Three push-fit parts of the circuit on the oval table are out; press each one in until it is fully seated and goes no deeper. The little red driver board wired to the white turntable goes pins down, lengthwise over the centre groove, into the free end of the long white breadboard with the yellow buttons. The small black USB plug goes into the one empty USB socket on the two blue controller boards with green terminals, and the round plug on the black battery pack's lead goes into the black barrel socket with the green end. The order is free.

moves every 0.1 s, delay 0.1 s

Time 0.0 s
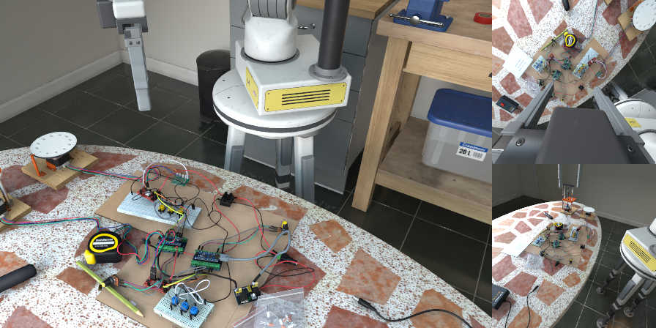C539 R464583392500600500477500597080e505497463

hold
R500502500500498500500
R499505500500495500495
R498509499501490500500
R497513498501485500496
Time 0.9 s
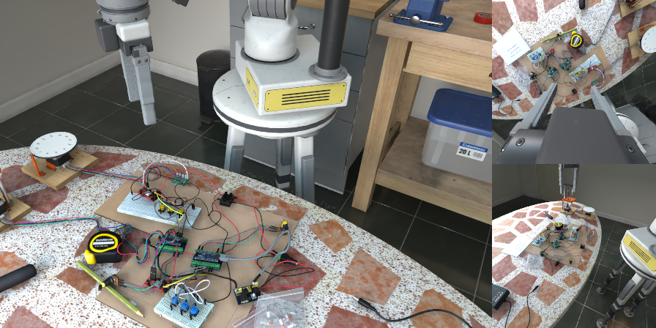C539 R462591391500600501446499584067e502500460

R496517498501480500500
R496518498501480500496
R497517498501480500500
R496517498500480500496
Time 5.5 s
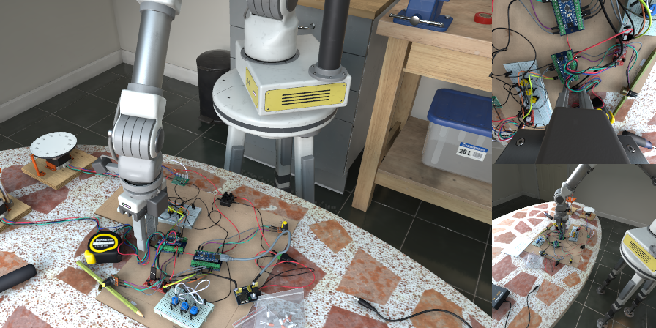C539 R457658384491600505451500413018e479532436

hold
R500500500500500500497
hold
R500500500500500500495
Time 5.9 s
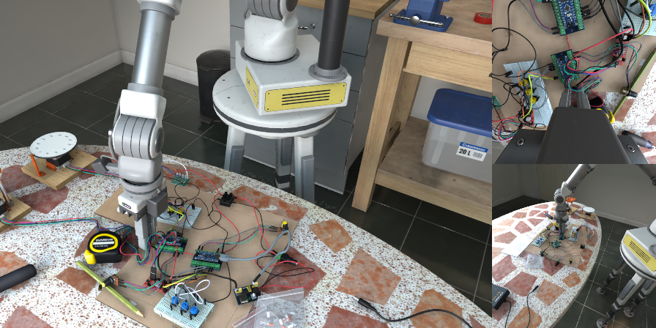C539 R457658384491599505451500413010e479532436

hold
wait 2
R499499500500504500500
R498497501500508500500
R498496502500513500500
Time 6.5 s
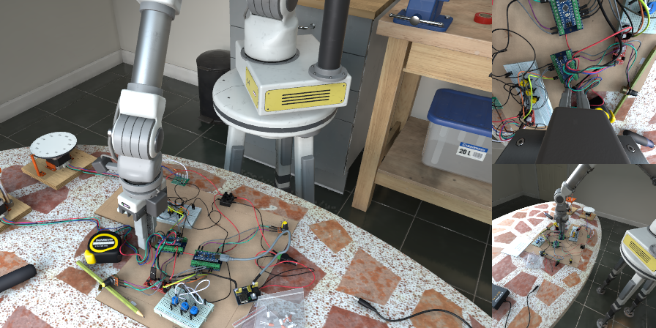C539 R456658384491599505448500414010e479532436

R498496502500516500500
R497496501501518500500
R497496501501519500500
R499498501500520499500
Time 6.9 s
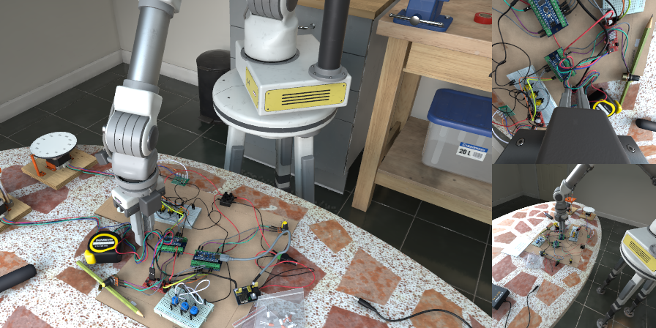C539 R455656384493599508428500431010e480532435

R499499501500520500500
R498499501500520500500
R499499500500520500500
R498499501500520500500
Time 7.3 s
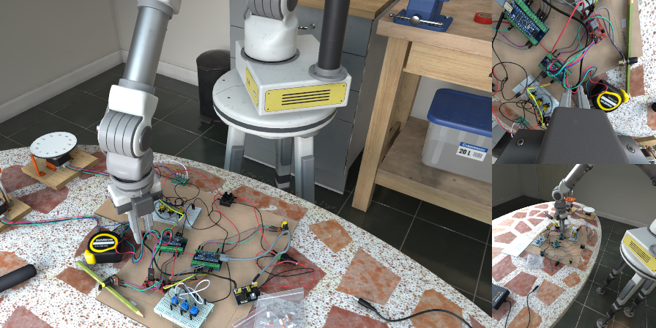C539 R455656385496600509411501454010e481532435

R499499500501520500500
R499499500501520500500
R499499500501520500500
R499500500500520500500
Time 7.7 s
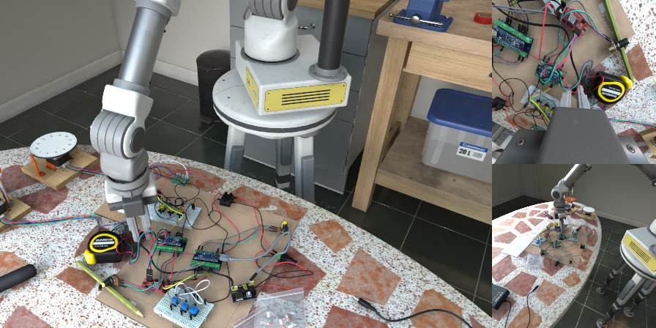C539 R454655385498599511403501476010e481533434

R499500500500520500500
R499500500500520500500
R500499500500520500500
R500499500501520499500
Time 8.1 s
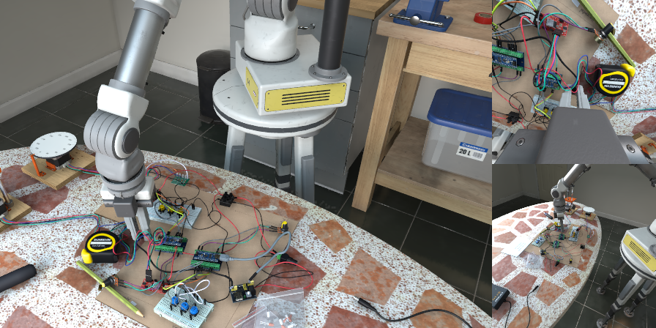C539 R454655385502599511400501508010e482534433

R500499500501520499500
R500500500501520500500
R500500500500520500500
R500500500500520500500
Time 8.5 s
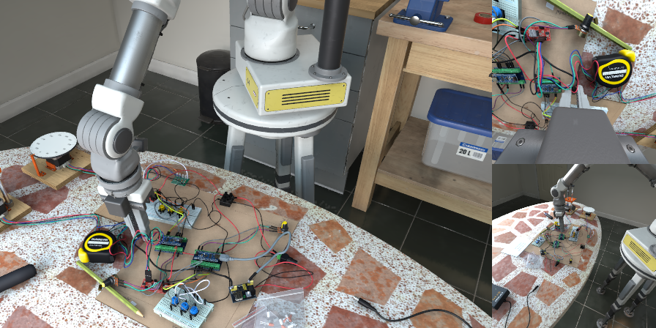C539 R454655385505599511405501532010e482534432

R499500500500520499500
R500500499501520499500e503502497
R500500499501520499500
R501500499501520500500
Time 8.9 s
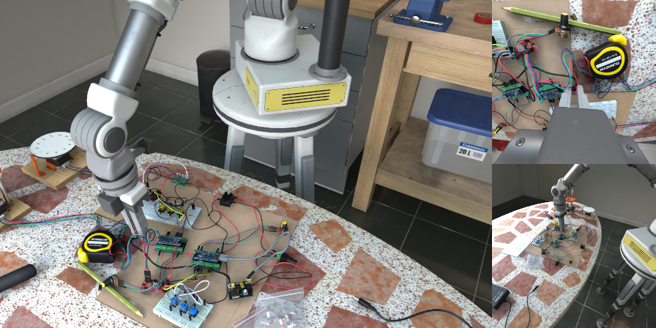C539 R454655384509599510418502557010e483535432

R500500500500520500500
R501500500500520499500
R501499500500520499500
R500499500501520499500
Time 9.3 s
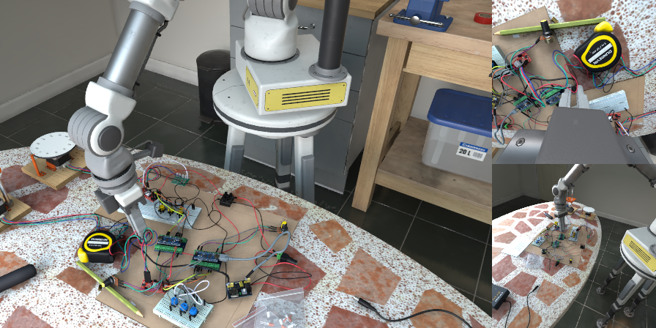C539 R455655384513599507439503580010e483535432

R501500499501520499500
R501500499501520499500
R501500499501520500500
R501500499501520500500
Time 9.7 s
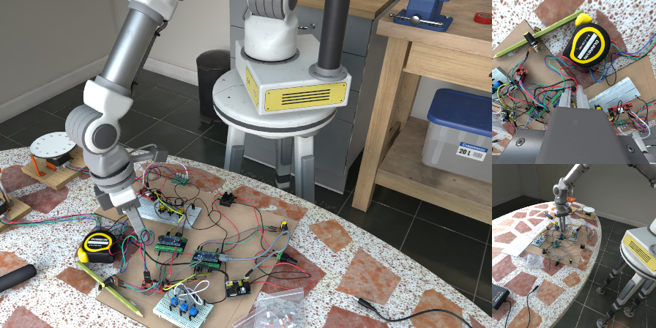C539 R455655384515599504461502592010e484535431

R501500499500520500500
R501500500500520500500
R501499499501520499500
R502500499501519499500
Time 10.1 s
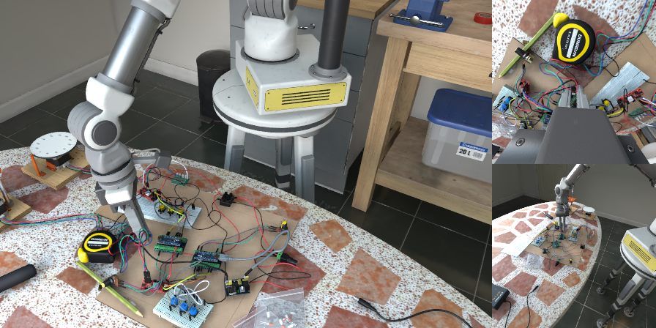C539 R456655384516599500488502599010e485534431

R503500499501518500500
R503500500501515500500
R502500499501511500500
R501500500500506500500
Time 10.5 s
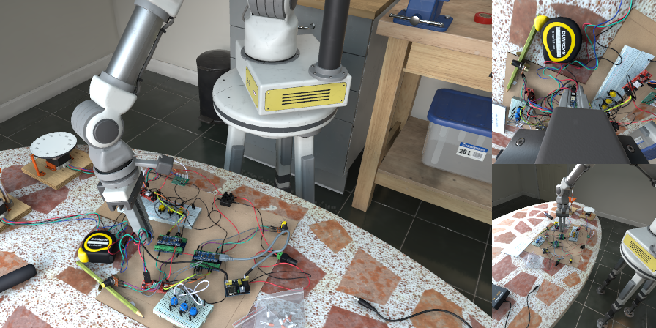C539 R457655384517599498512500599010e487533431

hold
R500500500500501500500
hold
hold
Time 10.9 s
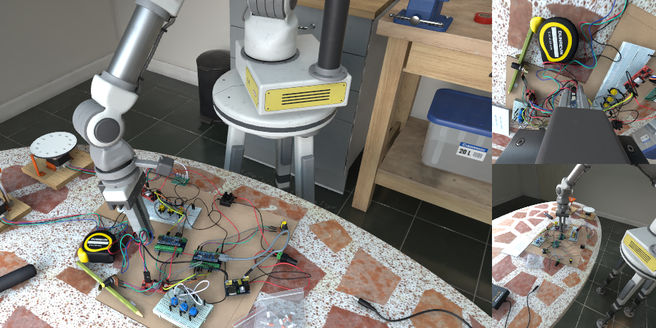C539 R457655383517599498515500599010e487533431

R501500501500501500500
R503500501500502500500
R503500501500502500500
R503500500
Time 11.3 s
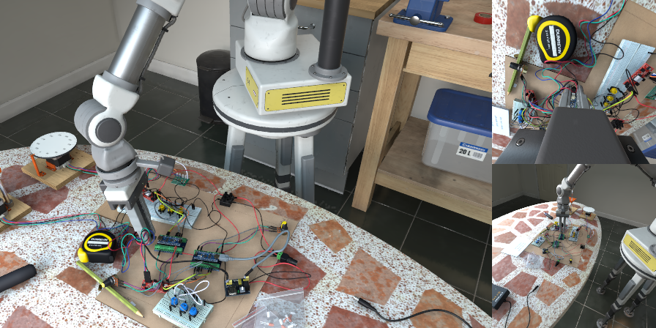C539 R458655384517599497517500599010e488532431

hold
hold
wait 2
R501500500
R502500499
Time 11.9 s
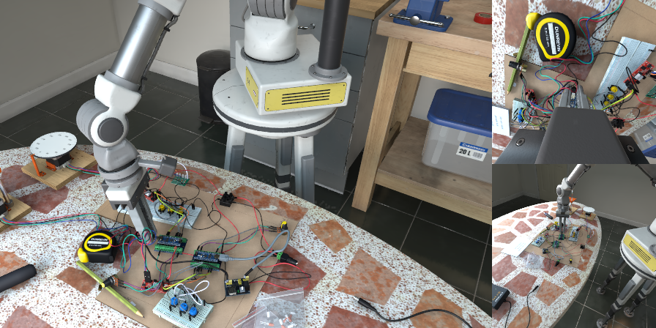C539 R458655384517599497517500599010e488532431

hold
R502500499
R502500500
R503500500
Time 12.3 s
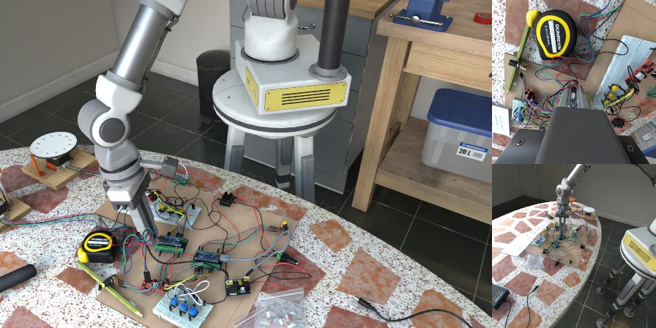C539 R459655383517599497517500599010e488532431

hold
hold
hold
hold
hold
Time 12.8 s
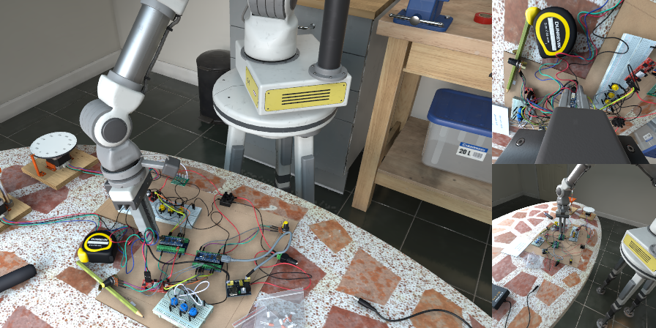C539 R460655383517599497517500599010e489532431

hold
hold
hold
hold
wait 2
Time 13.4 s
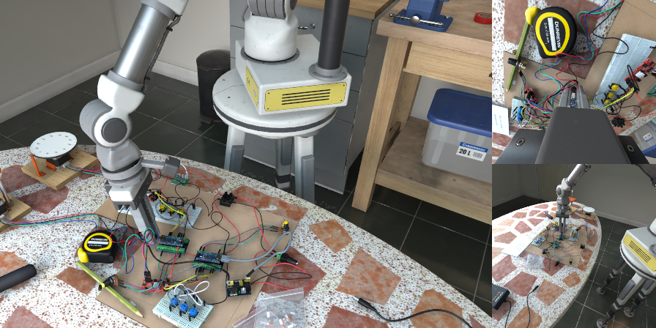C539 R460655383517599497517500599010e489532431

hold
R500499500500501503500
R501497499501501506500
R502495499501500508500
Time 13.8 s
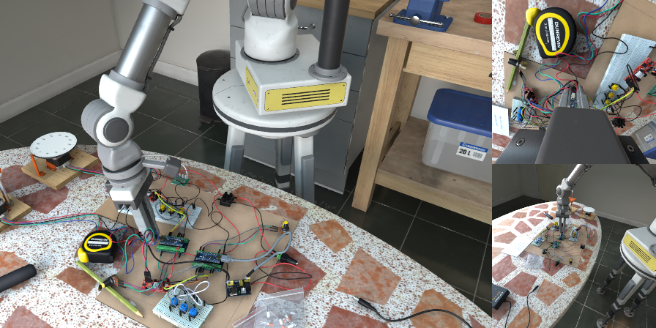C539 R460655384514599497518500598010e489531431

R503494499502500509500
R503494500502500511500
R504493499502500512500
R504493499502500512500
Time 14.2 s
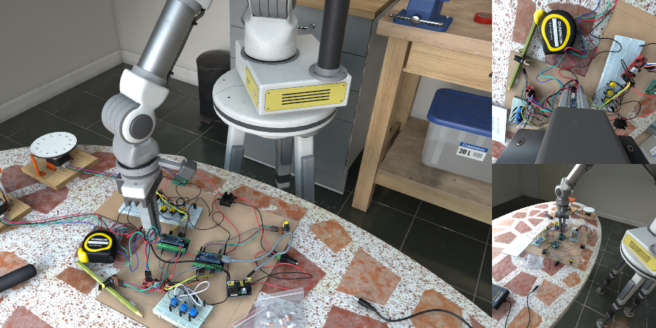C539 R461652383498600500517501598010e501528429

R504494499502500512500
R503496500502500508500
hold
hold
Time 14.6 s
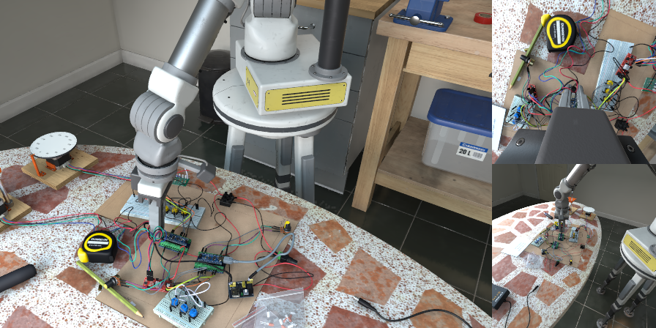C539 R462650383487599502517500599010e510527428

hold
hold
hold
hold
Re489496504
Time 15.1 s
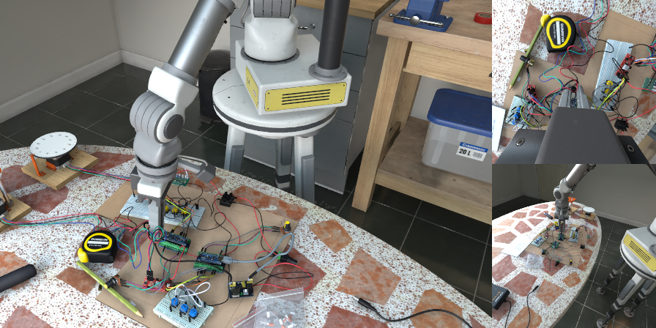C539 R462650383487599502517500598010e510528428

Re480494508
Re475493510
R500500500e476494509
Re476495509
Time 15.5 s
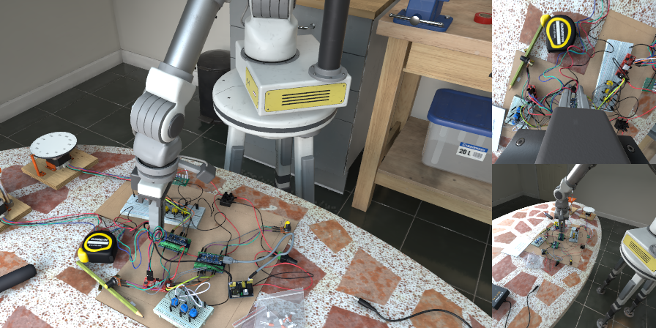C539 R462650383487599502517500599010e504526431

R501499500500500502500e485497506
R502497499501500505500
R504495499502500509500
R505494499502500512500
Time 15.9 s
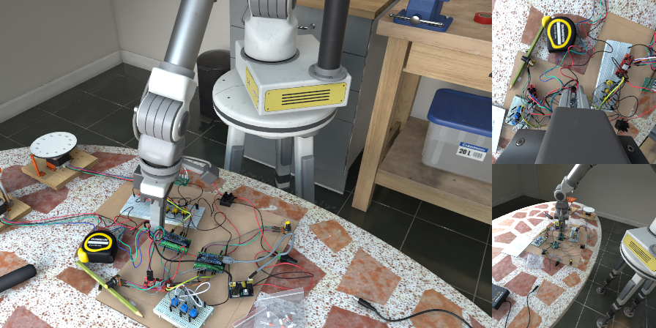C539 R463649383481598503517500599010e502524432

R506494499502500514500
R506493499503500515500
R507494499503500516500
R508494499503500516500
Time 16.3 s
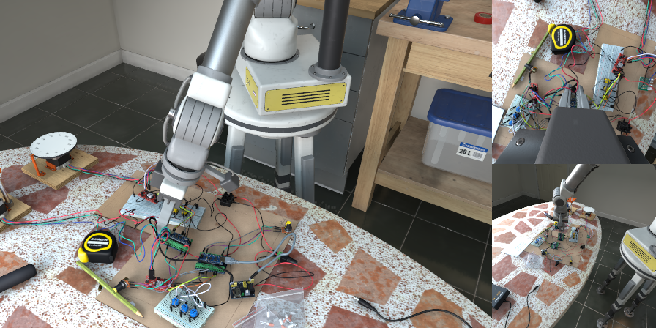C539 R465647383462592506517501599010e519526429

R508494499503500516500
R508494499503500515500
R508495498503500515500
R508495498502500514500
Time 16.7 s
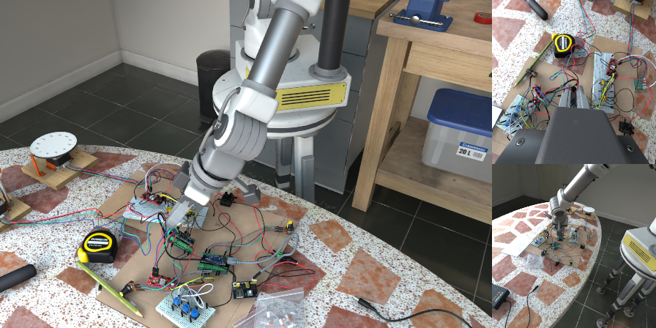C539 R468645382445583509517500599010e532530428

R507496498502500513500
R506497499502500511500
R505498499501500508500
hold
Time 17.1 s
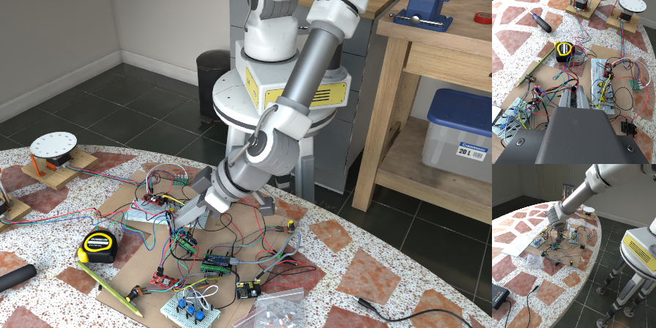C539 R471643381431572511517501599010e547539427

hold
hold
hold
hold
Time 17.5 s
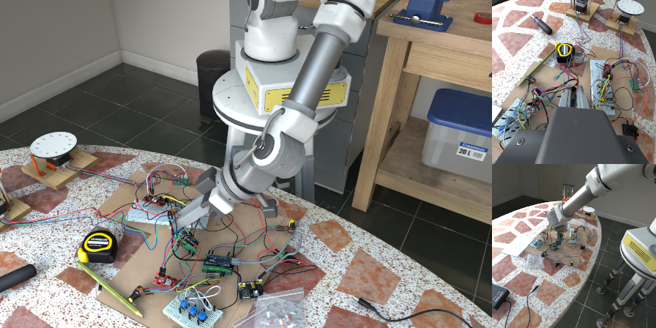C539 R471643381430571511517501599010e547539427

hold
hold
hold
Re490495499
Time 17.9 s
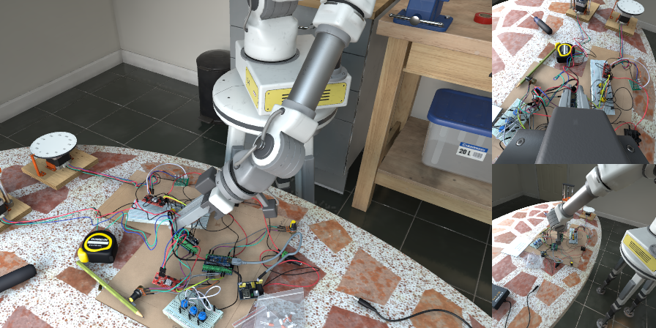C539 R471643381431571511517501599010e547539427

Re481490499
Re475488498
Re475489499
Re474490499
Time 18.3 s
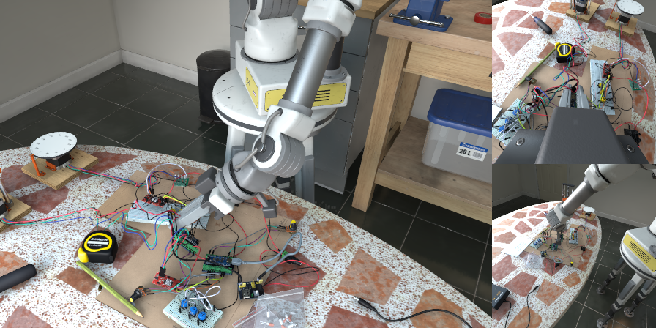C539 R471643382430571511517501599010e539535427

R501500500499498499500e482490502
R501499500496495499500e496488506
R502500500492491499500
R502500499490489498500
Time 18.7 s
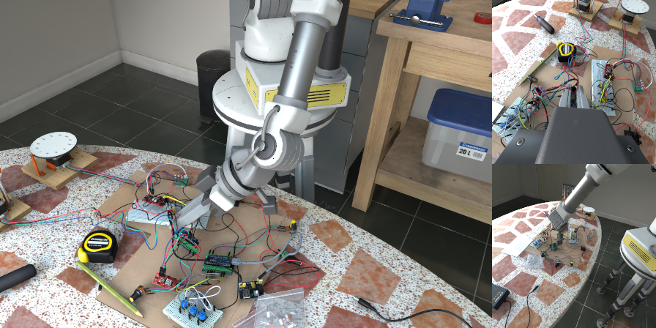C539 R471643382431572505512504599010e535531427

R503499499489487497500
R503499499489487497500e526494512
R503499500492490498500e522498509
R502500500
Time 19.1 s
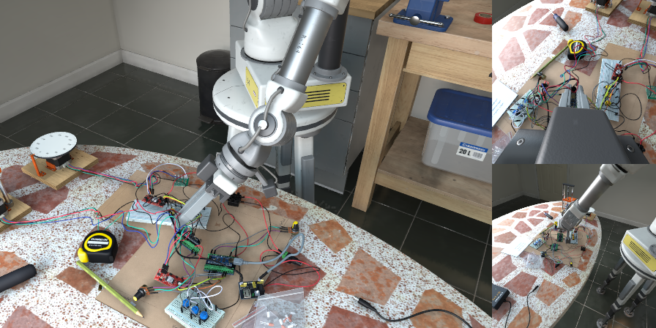C539 R472643381435574481494520598010e545528433

R501500500499499500500
hold
hold
hold
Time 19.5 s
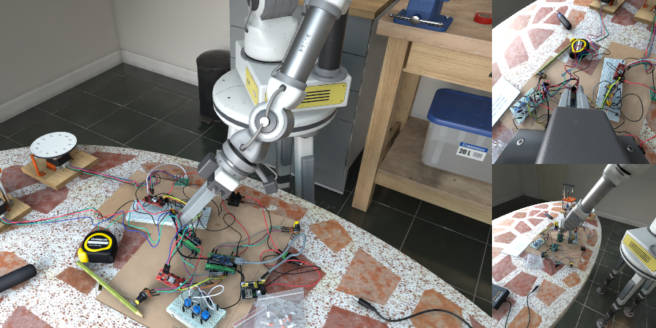C539 R472643381435573480493521598010e546528433

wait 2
R500500500
R501502500
R502503500
R502503500
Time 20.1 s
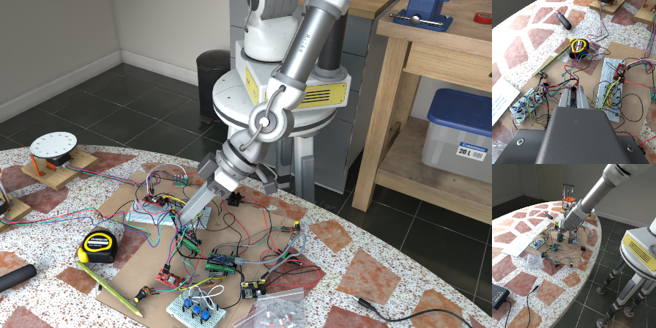C539 R472643381435573480493521598010e546528433

R502502501e499500499
R502502501e497499499
Re498499500
R501501500
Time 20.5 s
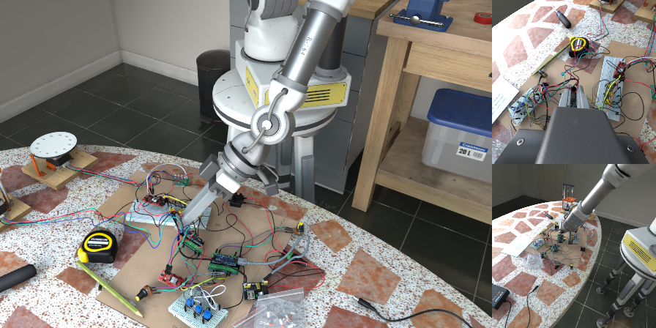C539 R473645382435573480493521598010e546528433

hold
hold
Re495498500
Re488495499
